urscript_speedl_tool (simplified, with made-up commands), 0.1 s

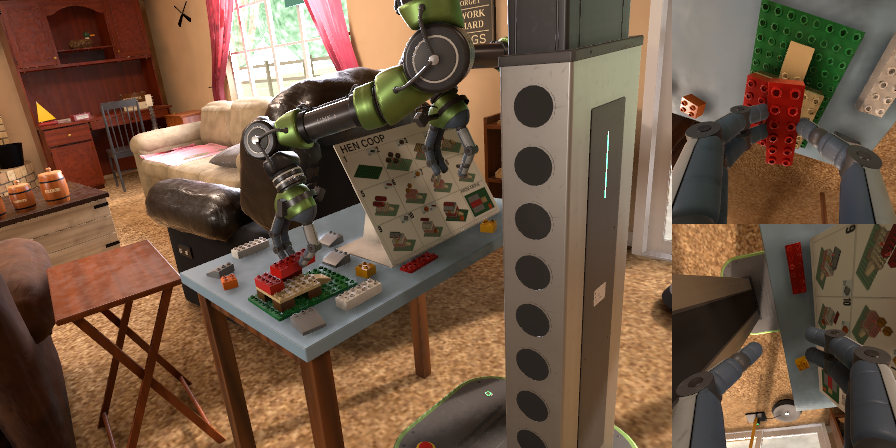R 210 260 1010, -1 100 0, -59 0 81, 43, tips 0 -31 145, 12 29 147, -12 29 147. L -129 374 903, -16 98 9, 74 18 -65, 25, tips 0 20 144, 12 -22 146, -12 -22 146. Base. Camera 462, -4 33 94, 99 13 0

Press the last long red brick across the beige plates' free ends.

right: speedl(in_tool([0.000, 0.000, 0.000, 0.00, 0.00, 0.00]), a=5)
right: rq_move(168)
right: set_thumb([0.000, 0.000, 0.000])
right: set_index([0.000, 0.000, 0.000])
right: set_middle([0.000, 0.000, 0.000])
left: speedl(in_tool([-0.027, 0.047, 0.002, -0.29, 0.13, 0.50]), a=5)
left: rq_move(235)
left: set_thumb([0.000, 0.000, 0.000])
left: set_index([0.000, 0.000, 0.000])
left: set_middle([0.000, 0.000, 0.000])
set_base([0.000, 0.000, 0.00])
